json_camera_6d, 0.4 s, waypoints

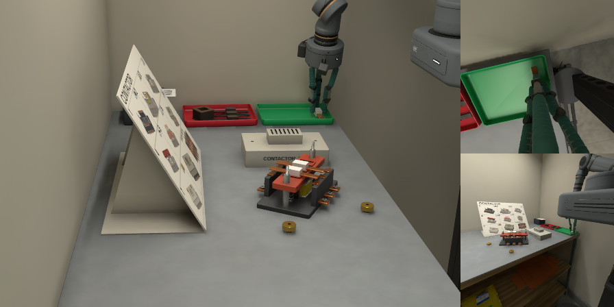R 249 -134 1886, -3 84 55, 82 -29 49, 21. Base. Camera 1427, 1 -93 -36
{"arm": {"position": [0.249, -0.134, 1.886], "rotation": [-0.566, -0.468, 0.679, 0.824, -0.287, 0.489], "gripper": 0.021}, "base": [0.000, 0.000, 0.000]}

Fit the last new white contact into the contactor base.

{"arm": {"position": [0.243, -0.183, 1.850], "rotation": [-0.570, -0.462, 0.680, 0.821, -0.289, 0.492], "gripper": 0.015}, "base": [0.000, 0.000, 0.000]}
